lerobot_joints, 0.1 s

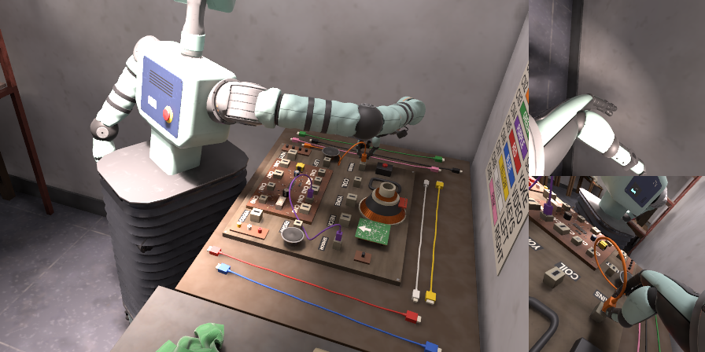R joints 76 67 -73 66 -90 116 38, 493 -335 867, -13 -4 -99, -48 88 3, 1, tips 11 30 103, 16 51 105, 5 38 53. L joints -31 15 -38 53 23 100 99, 53 303 590, 94 1 35, -27 -61 74, 81, tips 13 10 103, 18 -89 104, 3 -90 105. Torso joints 198. Base. Camera -553 -1070 1613, 53 63 -56, 78 -62 4
{"right_j1.pos": 75.6, "right_j2.pos": 67.0, "right_j3.pos": -72.9, "right_j4.pos": 66.4, "right_j5.pos": -89.8, "right_j6.pos": 115.5, "right_j7.pos": 38.1, "right_grip.pos": 2, "right_thumb_x.pos": 10.9, "right_thumb_y.pos": 30.4, "right_thumb_z.pos": 103.1, "right_index_x.pos": 15.6, "right_index_y.pos": 51.1, "right_index_z.pos": 104.6, "right_middle_x.pos": 5.0, "right_middle_y.pos": 37.8, "right_middle_z.pos": 52.8, "left_j1.pos": -31.1, "left_j2.pos": 14.8, "left_j3.pos": -38.2, "left_j4.pos": 52.6, "left_j5.pos": 22.7, "left_j6.pos": 99.7, "left_j7.pos": 99.2, "left_grip.pos": 100, "left_thumb_x.pos": 12.7, "left_thumb_y.pos": 10.4, "left_thumb_z.pos": 103.3, "left_index_x.pos": 17.8, "left_index_y.pos": -89.1, "left_index_z.pos": 104.2, "left_middle_x.pos": 3.4, "left_middle_y.pos": -89.6, "left_middle_z.pos": 105.2, "t1.pos": 197.9, "forward.pos": 0.0, "left.pos": 0.0, "turn_left.pos": 0.0}

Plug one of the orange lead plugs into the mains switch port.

{"right_j1.pos": 75.7, "right_j2.pos": 64.7, "right_j3.pos": -74.6, "right_j4.pos": 61.5, "right_j5.pos": -89.6, "right_j6.pos": 118.8, "right_j7.pos": 34.4, "right_grip.pos": 0, "right_thumb_x.pos": 15.0, "right_thumb_y.pos": 52.0, "right_thumb_z.pos": 93.2, "right_index_x.pos": 17.0, "right_index_y.pos": 28.9, "right_index_z.pos": 94.1, "right_middle_x.pos": 5.0, "right_middle_y.pos": 37.8, "right_middle_z.pos": 52.5, "left_j1.pos": -31.2, "left_j2.pos": 14.9, "left_j3.pos": -38.2, "left_j4.pos": 53.0, "left_j5.pos": 22.8, "left_j6.pos": 99.5, "left_j7.pos": 99.1, "left_grip.pos": 100, "left_thumb_x.pos": 12.7, "left_thumb_y.pos": 10.2, "left_thumb_z.pos": 103.3, "left_index_x.pos": 17.8, "left_index_y.pos": -89.0, "left_index_z.pos": 104.3, "left_middle_x.pos": 3.4, "left_middle_y.pos": -89.4, "left_middle_z.pos": 105.3, "t1.pos": 197.5, "forward.pos": -0.1, "left.pos": 0.0, "turn_left.pos": 0.0}
